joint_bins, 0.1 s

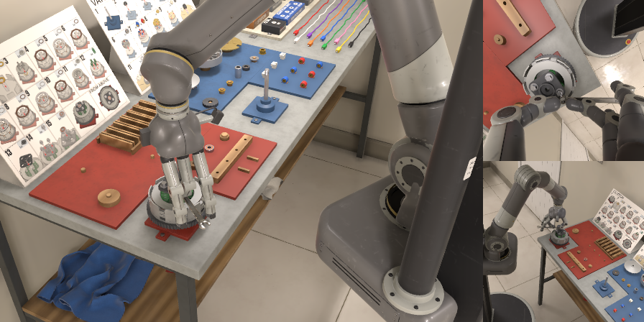R joints -8 21 37 117 -32 54 -132, 419 300 125, 1 1 -100, -99 13 -1, 8, tips 0 -17 159, 30 94 176, 0 14 161, -30 94 176. Torso joints 753. Base. Camera -366 689 862, 65 -45 -61, -57 -82 1

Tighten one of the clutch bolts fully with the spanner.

135 130 136 128 124 128 92 0 128 128 128 128 128 128 128 128 128 128 128 128 128 128 128 128
